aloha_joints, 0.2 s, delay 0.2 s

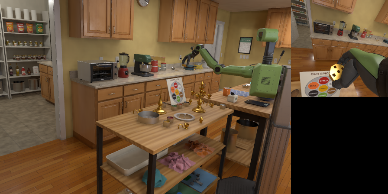R joints 81 18 54 -93 34, 740 -355 419, 25 23 -94, 71 -70 2, 54, tips 15 10 124, 24 78 125, 6 80 125, -10 42 56. Torso joints 754. Base. Camera 243 1803 640, 38 -89 -26, -91 -40 5
[1.415, 0.317, 0.934, -1.619, 0.602, 0.56, 0.015, 0.010, 0.124, 0.024, 0.078, 0.125, 0.006, 0.080, 0.125, -0.010, 0.042, 0.056, 0.754, 0.000, 0.000, 0.000]

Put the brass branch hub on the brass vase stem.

[1.441, 0.268, 0.872, -1.613, 0.585, 0.41, 0.016, 0.028, 0.122, 0.023, 0.068, 0.124, 0.006, 0.072, 0.123, -0.010, 0.042, 0.056, 0.754, 0.000, 0.000, 0.000]
